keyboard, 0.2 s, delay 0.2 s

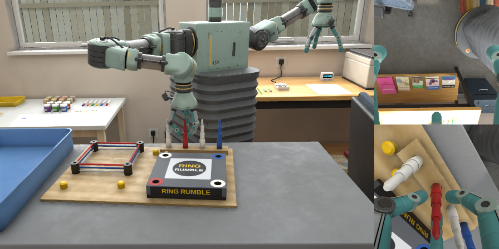R -18 437 1132, 0 100 1, 93 0 36, 30, tips 0 -23 147, 20 12 147, -20 12 147. L 576 200 1486, -1 100 0, -89 -1 -47, 142, tips 0 82 147, 71 -41 147, -71 -41 147. Base. Camera 528, -1 34 94, 100 2 0

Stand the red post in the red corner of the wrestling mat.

R> x1 thumb 0 3 1 index -2 -1 0 middle 2 -1 0
